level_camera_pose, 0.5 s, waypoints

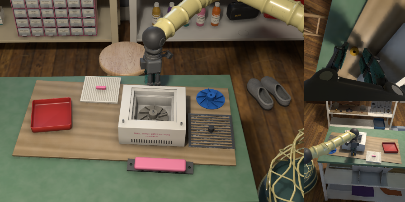R 23 1283 1392, -1 100 1, 18 1 -98, 42. Base. Camera 1332, 1 70 71, 100 -2 0
R506821598499600501518501402042 B500500500

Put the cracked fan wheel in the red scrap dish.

R506800592499600501528501404056
